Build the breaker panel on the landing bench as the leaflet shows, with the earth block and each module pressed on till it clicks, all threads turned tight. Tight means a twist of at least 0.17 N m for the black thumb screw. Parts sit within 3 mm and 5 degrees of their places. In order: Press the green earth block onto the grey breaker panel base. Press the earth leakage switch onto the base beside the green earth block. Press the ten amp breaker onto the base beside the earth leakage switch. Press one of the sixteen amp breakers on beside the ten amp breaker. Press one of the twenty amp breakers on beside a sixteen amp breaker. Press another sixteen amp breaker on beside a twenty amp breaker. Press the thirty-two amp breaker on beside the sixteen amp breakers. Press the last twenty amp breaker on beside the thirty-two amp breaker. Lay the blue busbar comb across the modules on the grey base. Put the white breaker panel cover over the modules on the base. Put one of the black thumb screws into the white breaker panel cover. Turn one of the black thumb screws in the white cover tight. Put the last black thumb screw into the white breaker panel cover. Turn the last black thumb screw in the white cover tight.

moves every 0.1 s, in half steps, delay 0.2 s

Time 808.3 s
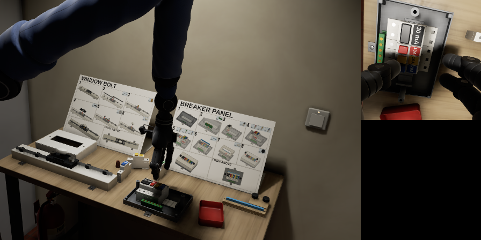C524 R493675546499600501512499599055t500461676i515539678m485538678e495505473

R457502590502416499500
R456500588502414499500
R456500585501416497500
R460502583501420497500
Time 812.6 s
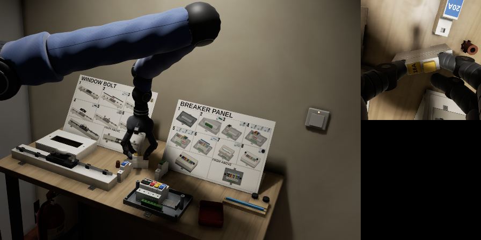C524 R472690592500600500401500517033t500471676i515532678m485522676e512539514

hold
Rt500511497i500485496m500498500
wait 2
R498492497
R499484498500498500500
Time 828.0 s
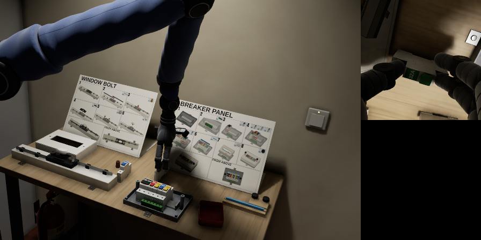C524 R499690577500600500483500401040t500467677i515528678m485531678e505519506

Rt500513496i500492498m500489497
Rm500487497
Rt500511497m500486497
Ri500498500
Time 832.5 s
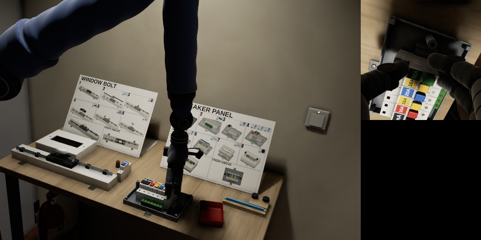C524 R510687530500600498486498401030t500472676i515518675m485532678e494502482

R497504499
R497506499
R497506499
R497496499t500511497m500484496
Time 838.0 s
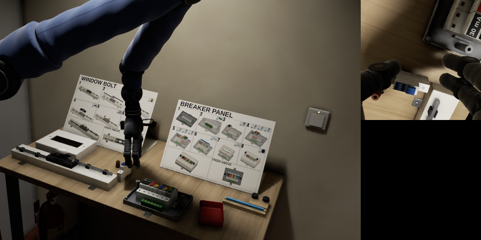C524 R471680564511599495489496401055t500461677i515538678m485538678e501512509

hold
R495498503
R488500508501500497500
R480504513
R472510516
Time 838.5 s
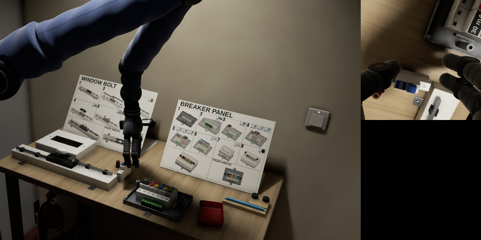C524 R471681565511599495489497401055t500461677i515538678m485538678e501512509

R465522516501498497500
R463532513
R471534507
R485526503499500498500
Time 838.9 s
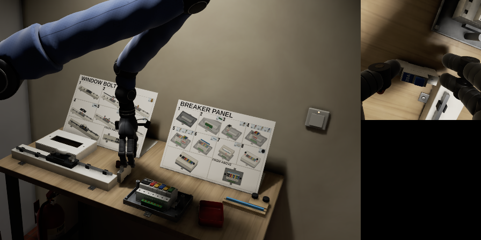C524 R465685569513599496490497401055t500461677i515538678m485538678e506523517

R494514499
R496506498
hold
hold
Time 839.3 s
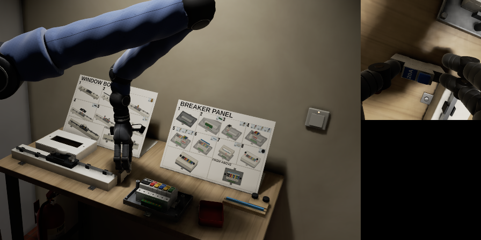C524 R463690570513599495490496401055t500461677i515538678m485538678e508530520

hold
R499500498t500505500i500496500m500496500
Rt500513500i500488500m500488500
Ri500488500
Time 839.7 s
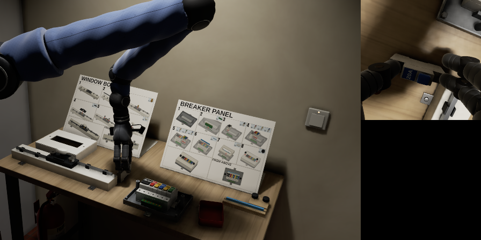C524 R462690570513599495490496401055t500461677i515538678m485538678e508530520

Rt500501500i500490500m500488500
Rt500501498i500502499m500501499
Rt500505498i500502499m500500499
Rt500507498
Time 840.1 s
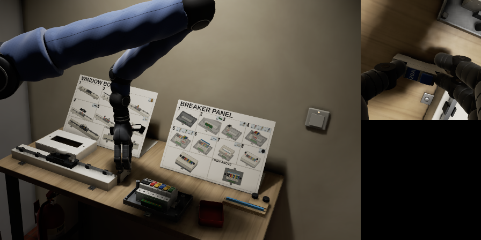C524 R462690570513599495490497401038t500468678i515526678m485530679e508530520

Rt500508499i500498500m500497500
Rt500506499
Rm500495499
Rt500505499i500498500m500494499
R498498497
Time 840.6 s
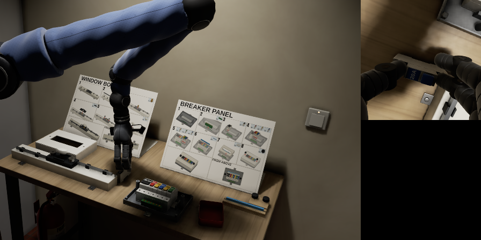C524 R462690570513599495490496401037t500470676i515527677m485532678e508530520

R498492497
R499486498
R506476501502500499500m500493499
R514468503t500502499i500501500m500495499
R528464505502500499500
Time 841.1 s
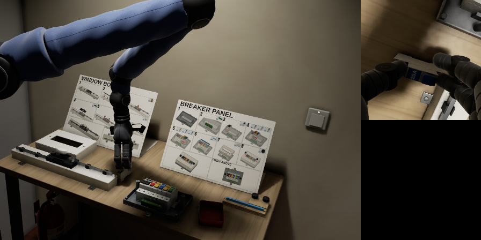C524 R463689570513599495490496401036t500470677i515525677m485532678e507529520

R543462510503500498500
R568452512503500498500t500504499m500494499
R590444509505500497500
R601444485502500496500t500505499i500499500m500494499
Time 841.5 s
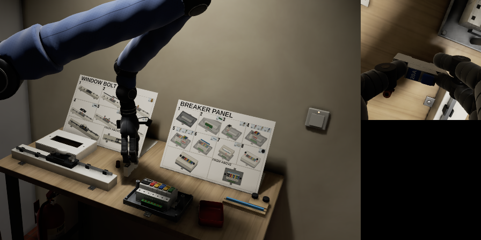C524 R471681572515599497490498401037t500469676i515526677m485532678e504519515

R603450456t500506499m500493499
R599458428501500497500i500498500
R591466409498502497500
R584472402m500492498
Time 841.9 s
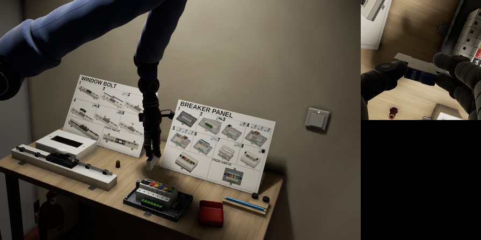C524 R493671567516599498489499401036t500470677i515525677m485532678e496504501

R581476399496502498500
R582478396496502498500
R574484399
R538508409498504501500
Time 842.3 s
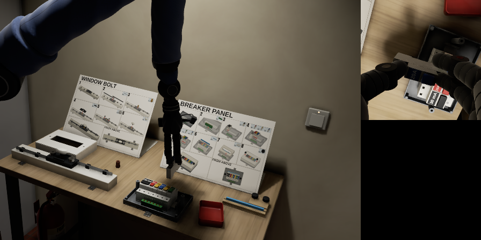C524 R511666546518598496488498401035t500470677i515524677m485532678e488493485

R500534425499506506500
R477546455499504506500
R476544482499502503500
R482542498
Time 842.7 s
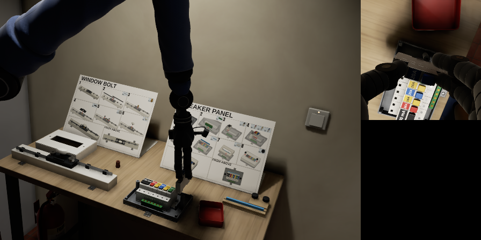C524 R517671527514599495485497401035t500470677i515524677m485532678e486492475

R488536501
R493530500
R497524499501500502500
R497516499
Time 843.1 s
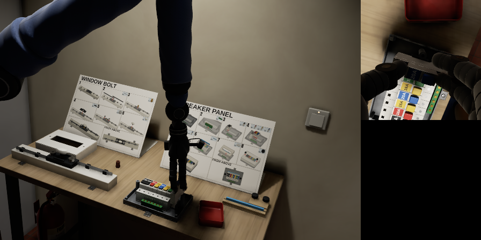C524 R515680527514599495485497401035t500470677i515524677m485532678e491498478

R497508499500500500500
hold
hold
hold
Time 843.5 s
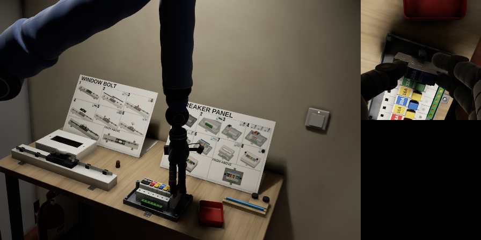C524 R515683526513599495485497401035t500470677i515524677m485532678e493500479

hold
R497498502501500504500
R495500503500500507500
R493500504500500507500
R495500503
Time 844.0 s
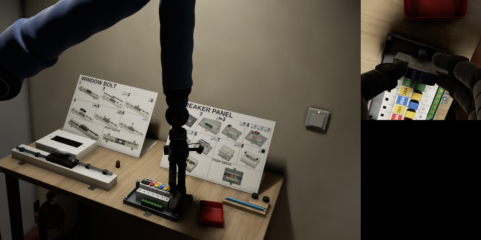C524 R514683527512599495485497401035t500470677i515524677m485532678e493500479

R497502502499500503500
R497504499
R497504499500500500500
R499504498
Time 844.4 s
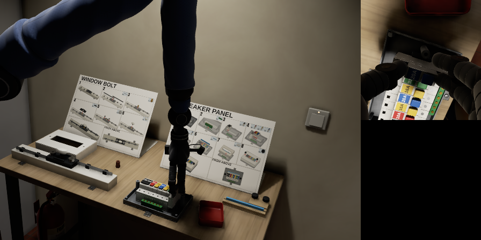C524 R514683528508600495485496401035t500470677i515524677m485532678e493501479

R499506498
R499506498
R497504499
R497504499
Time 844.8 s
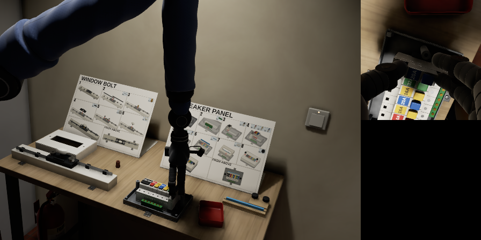C524 R514685528508600495485496401035t500470677i515524677m485532678e494503480

R497504499
R499504498
R499504498
R497506499
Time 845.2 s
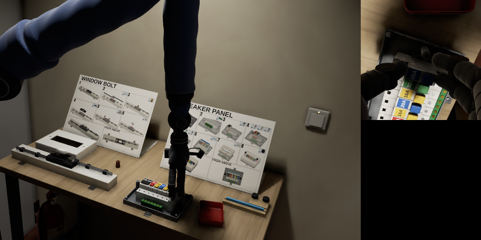C524 R514687528508600495485496401035t500470677i515524677m485532678e495504480

R497506499
R497496499
hold
hold
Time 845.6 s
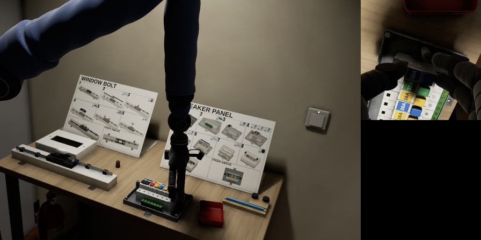C524 R514688528508600495485496401035t500470677i515524677m485531678e496505481

hold
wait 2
R497498499
R497502499
R499508498
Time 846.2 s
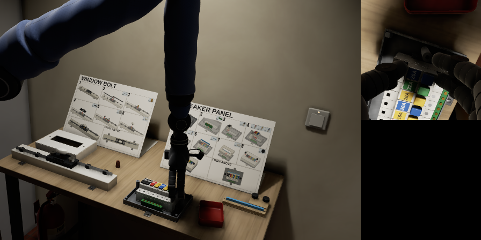C524 R514688528508600495485496401035t500470677i515524677m485531678e496505481

R499512498
R497514499
R497518499t500507498m500494499
R497518499
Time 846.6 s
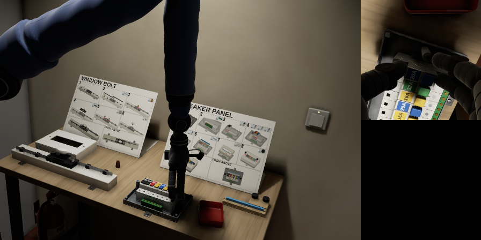C524 R514689528508600495485496401035t500470676i515524677m485531678e496505481

hold
R496516498
R496508498
R496500498
R496496498
R496494498
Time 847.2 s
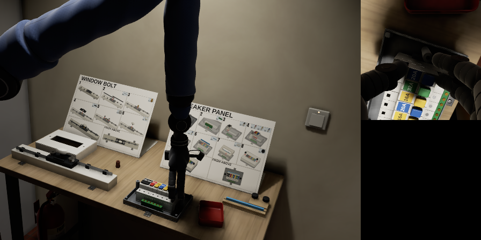C524 R514689528508600495485496401035t500471676i515524677m485532678e496506481

hold
hold
Rt500505499m500495499
Rt500502500m500498500
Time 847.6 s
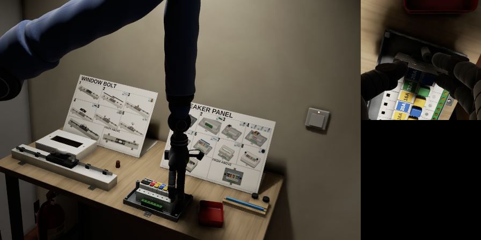C524 R514688528508600494485496401036t500470676i515524677m485532678e496505481

Rt500499500i500501500m500501500
Rt500498500i500503500m500502500
Rt500497500i500504500m500504500
Rt500496500i500505500m500505500
Rt500493500i500511501m500506500
Rm500502500
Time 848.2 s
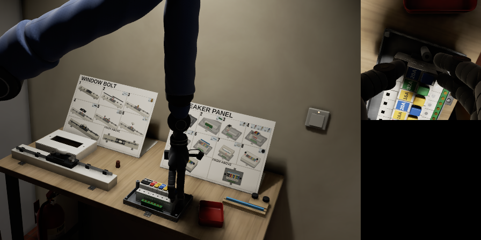C524 R513688528508600494485496401043t500467677i515528677m485536678e496505481

hold
Ri500503500
hold
Ri500501500
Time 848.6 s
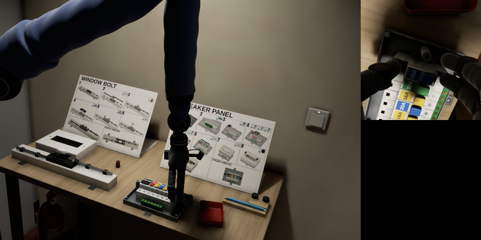C524 R513688528508600495485496401054t500461677i515537678m485538678e496505481

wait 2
R499486498t500492500i500508500m500508500
R503474501500502500500t500483500i500517500m500516500
R520468501501516502500t500477500i500524500m500523500
R543468502501536502500t500474500i500526500m500526500
R570478503501556504500t500476500i500527500m500527500
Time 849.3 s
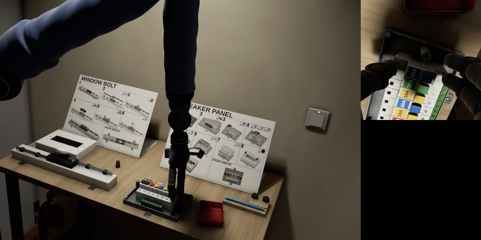C524 R514686528508600494484496401069t500453677i515545678m485545678e495503480

R592492508503572508500t500477500i500525499m500525499
R601500506504580507500t500486500i500517499m500517499e529552483
R603500505505584504500t500490499
R597504507507584503500t500493499
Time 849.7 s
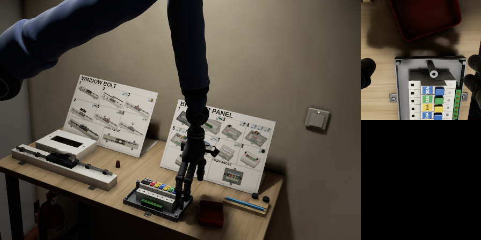C524 R531682529501600494442496419140t500419677i515582679m485581679e497507476

R593506509507582500500t500497499
R589512510506580498500
R584514510506578498500t500501500
R573512511506568498500e527562486
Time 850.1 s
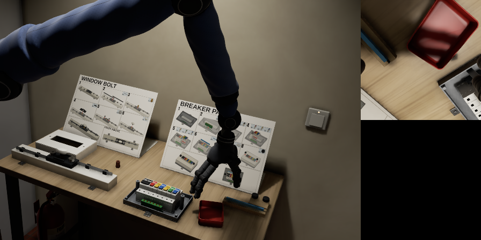C524 R549683531497600499408496462152t500411676i515587678m485587678e501515473

R559508508505554497500e522554490
R538506506502538496500
R521502503502522496500
R510498500501510497500
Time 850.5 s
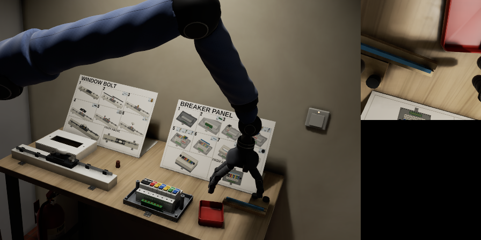C524 R567687533498600504401497515152t500412676i515587678m485587678e506528469

hold
hold
R503498501501506497500
R508500502502512499500
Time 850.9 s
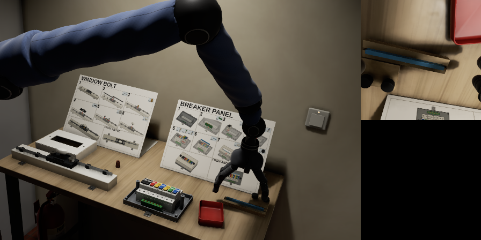C524 R569687533499600505403498523152t500412676i515587678m485587678e506529469

R517504503502522499500
R523512506503530498500
R524528508503530498500
R519540507502524499500
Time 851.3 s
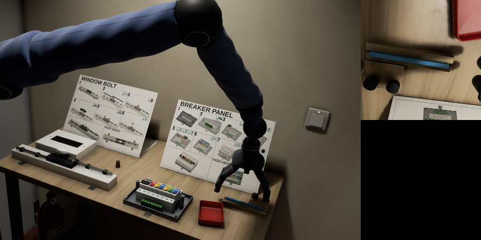C524 R572688534501600505406499534152t500412676i515587678m485587678e507532468

R512536504501516497500
R504526502
R498512501
R497504499
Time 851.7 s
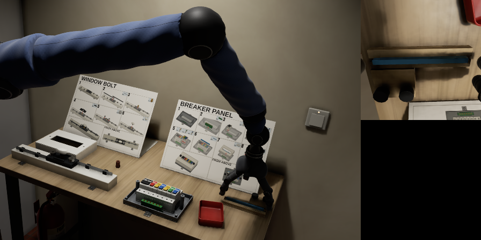C524 R576696535503600506412499548152t500412676i515587678m485587678e510538469

hold
hold
hold
Rt500509500i500491500m500491500
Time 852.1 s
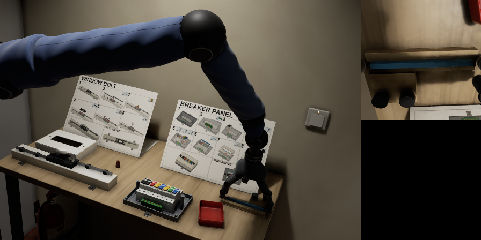C524 R576698535504600506413500548152t500412676i515587678m485587678e510539470

R497498499t500513500i500488500m500488500
Rt500510500i500492500m500493500
Rt500500501i500499501m500501500
Rt500501502i500496502m500502501
hold
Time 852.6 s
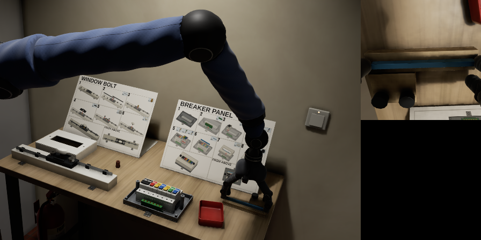C524 R576698535504600506413500548137t500420676i515581677m485577678e510539470

Rt500505501i500494502m500496501
Ri500494501
hold
hold
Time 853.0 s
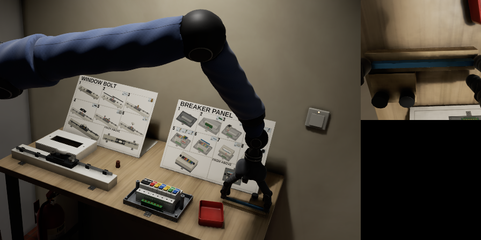C524 R576698535504600506413500548136t500420677i515581678m485577679e510539470

R497496499i500493502
R497490499
R498484501
R496474501
R479456502
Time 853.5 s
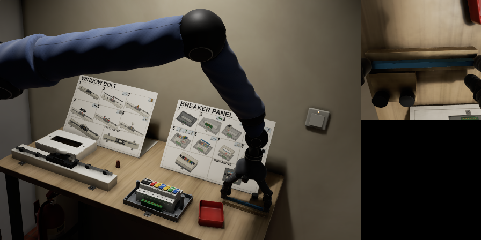C524 R576697535504600506413500548135t500420677i515580678m485575679e510538470

R459440504
R427434511500502500500e481468469
R399440515e479470466
R380456523e482476474
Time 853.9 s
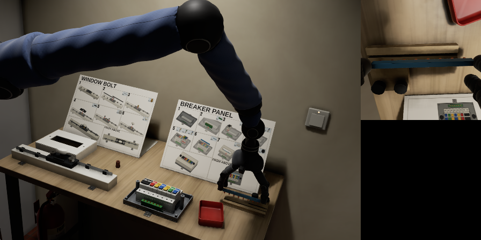C524 R571688536504600506413501549135t500420677i515580678m485575679e507533466

R375474529499498503500e490486485
R373482533
R372484531
R370484530
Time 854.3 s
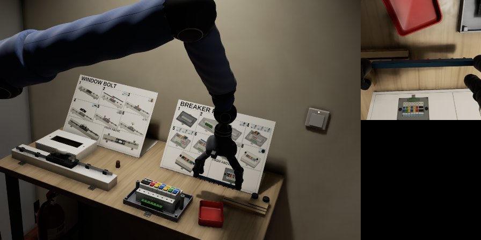C524 R542679542505600506413501549135t500420677i515580678m485575679e501524457

R370484525
R374500510e503510498
R383522495
R413536489
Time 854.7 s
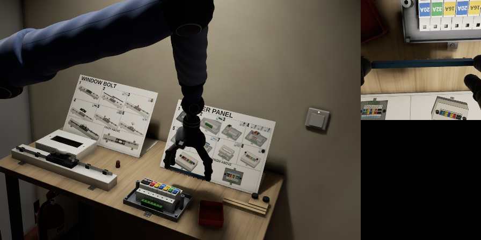C524 R515677546505600506413501549135t500420677i515580678m485575679e500523456

R447538490499498503500
R477528494
R492516498
hold
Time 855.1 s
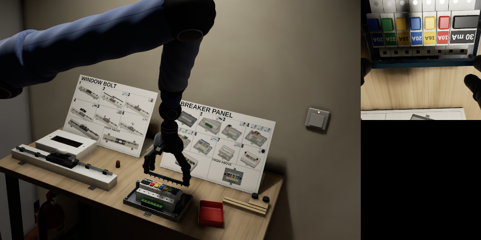C524 R502684545504600506412501548135t500420677i515580678m485575679e502525457

hold
hold
R499498498
R498500497
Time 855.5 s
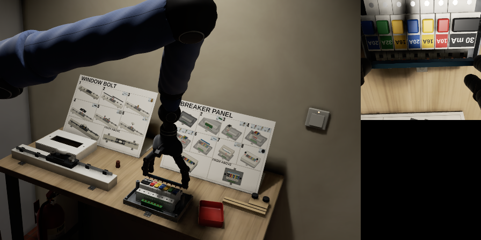C524 R502686545503600506412500548135t500420677i515580678m485575679e502526458

R497502495500502500500
R497502495
R497502495
R496504498
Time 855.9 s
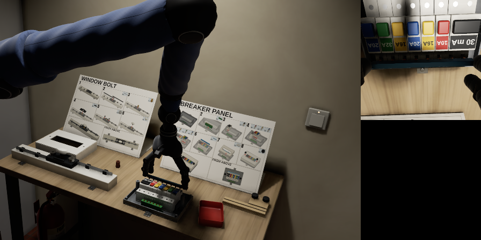C524 R502686544503600506413500549135t500420677i515580678m485575679e502526458

R497504499
R498504501
R498506501
R497506499
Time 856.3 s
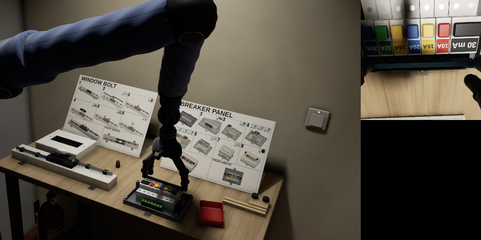C524 R502688544503600506413500549135t500420677i515580678m485575679e503527459

R497504499
R497504499
R498504501
hold
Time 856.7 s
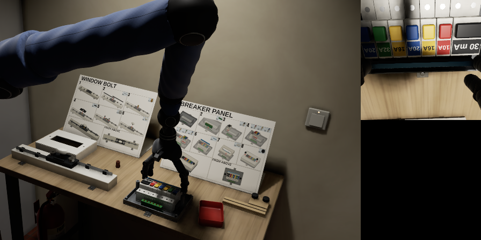C524 R501689544503600506413500549135t500420677i515580678m485575679e503528459

R497496499
hold
hold
hold
